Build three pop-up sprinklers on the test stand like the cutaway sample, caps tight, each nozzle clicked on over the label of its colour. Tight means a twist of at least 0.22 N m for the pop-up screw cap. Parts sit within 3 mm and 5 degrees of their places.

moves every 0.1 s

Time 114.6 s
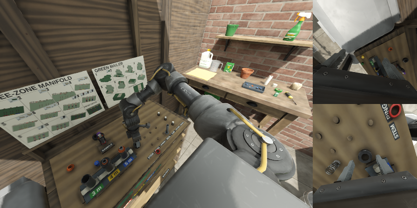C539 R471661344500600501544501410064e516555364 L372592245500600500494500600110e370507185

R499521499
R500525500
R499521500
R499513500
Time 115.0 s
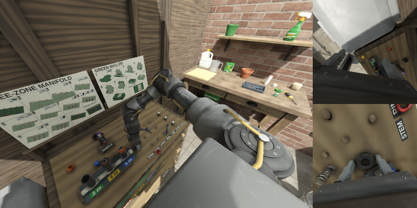C539 R470670343500600500544499410064e515562363 L372592245500600500494500600110e370507185

R500505499500499501479
R500501500
R501500500500500500500
hold
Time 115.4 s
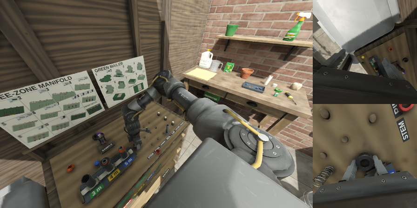C539 R470671343500600500544500410047e515564363 L372592245500600500494500600110e370507185

hold
R500497500
R500491500500499500494
R499476498500493500500
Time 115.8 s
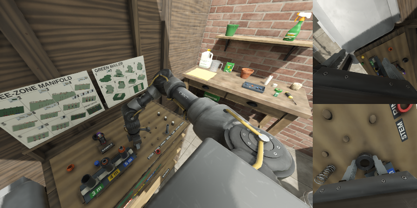C539 R471668343500600500546500411047e515562363 L372592245500600500494500600110e370507185

R497462496500487500500e499467500
R494452491500482500500
R491448487500479500500
R487447482500477499500
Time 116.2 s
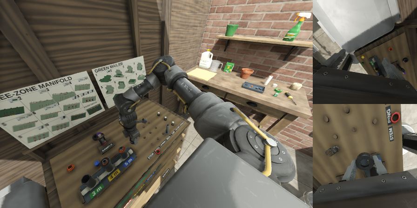C539 R467648339499600500568501427047e514548362 L372592245500600500494500600110e370507185

R485450479500477499500
R483459475500475500500
R481472473500474500500
R480486473500471499500e473486481
